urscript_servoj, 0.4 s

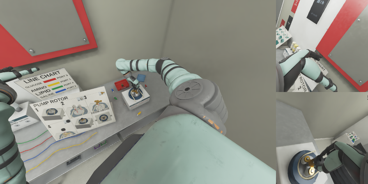R joints 50 54 -60 71 142 -145 -109, 401 -379 169, 0 0 -100, -98 -20 0, 13, tips 13 22 104, 14 57 105, 6 38 53. L joints 43 14 -21 125 32 -104 147, 508 46 522, 62 -75 -22, -76 -65 8, 81, tips 13 10 103, 18 -89 104, 3 -89 105. Torso joints 449. Base. Head -45 52. Camera 47 -55 724, 44 -44 -79, -71 -71 0
servoj([0.8742, 0.9421, -1.0553, 1.2433, 2.4704, -2.5262, -1.8964]) # right
rq_move(214) # right
set_thumb([0.013, 0.022, 0.104]) # right
set_index([0.014, 0.057, 0.105]) # right
set_middle([0.006, 0.038, 0.053]) # right
servoj([0.7499, 0.2404, -0.3582, 2.1890, 0.5591, -1.8086, 2.5668]) # left
rq_move(0) # left
set_thumb([0.013, 0.010, 0.103]) # left
set_index([0.018, -0.089, 0.104]) # left
set_middle([0.003, -0.089, 0.105]) # left
set_torso([0.449])
set_base([0.000, 0.000, 0.0000])
set_head([-0.7839, 0.9029])

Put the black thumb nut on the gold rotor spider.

servoj([0.8601, 0.9255, -1.0424, 1.2242, 2.4416, -2.5188, -1.9131]) # right
rq_move(255) # right
set_thumb([0.016, 0.035, 0.100]) # right
set_index([0.015, 0.044, 0.102]) # right
set_middle([0.006, 0.038, 0.052]) # right
set_head([-0.7824, 0.9014])
